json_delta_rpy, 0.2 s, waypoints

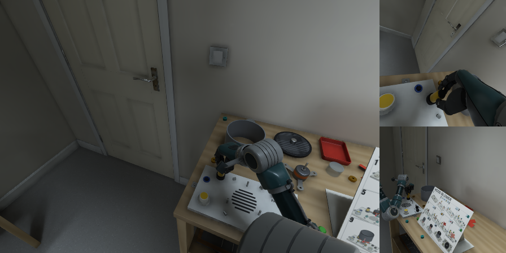R 304 -442 961, 8 -3 -100, 91 -41 9, 17, tips 15 31 124, 24 65 125, 6 62 125, -10 43 56, -22 42 51. Base. Head -46 40. Camera 109 -66 1492, 53 -55 -64, -72 -69 0

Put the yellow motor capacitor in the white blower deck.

{"arm": {"position": {"x": -0.1, "y": 0.2, "z": -5.4}, "rotation": {"roll": -0.1, "pitch": 0.0, "yaw": 0.0}, "grip": 0.03, "thumb": {"thumb_x": 1.8, "thumb_y": 12.7, "thumb_z": -3.4}, "index": {"index_x": -1.6, "index_y": -9.5, "index_z": -2.9}, "middle": {"middle_x": -0.3, "middle_y": -4.9, "middle_z": -1.4}, "ring": {"ring_x": -0.5, "ring_y": -0.4, "ring_z": 0.5}, "little": {"little_x": 0.8, "little_y": -0.8, "little_z": 0.6}}}
